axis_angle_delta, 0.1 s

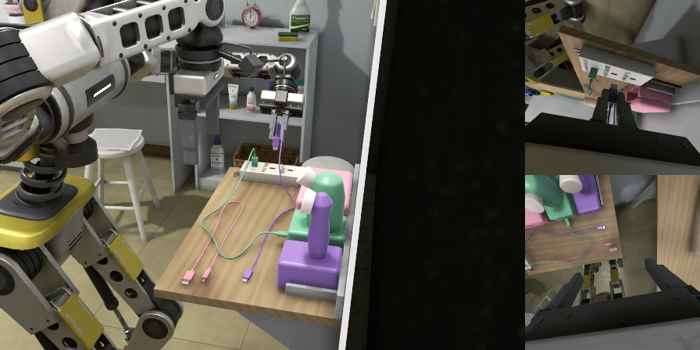R 365 -173 1106, 0 0 -100, 0 -100 0, 110. L 414 312 917, -1 -74 -67, 100 1 -2, 15. Base. Camera 590 -914 1438, -15 88 -45, 98 18 2

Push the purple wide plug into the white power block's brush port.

right position: 0.0 0.0 0.0
left position: 0.0 -2.3 -1.9; rotation: 0.16 -0.50 -0.85 2.2; gripper: 0.0
base: 0.0 0.0 0.0
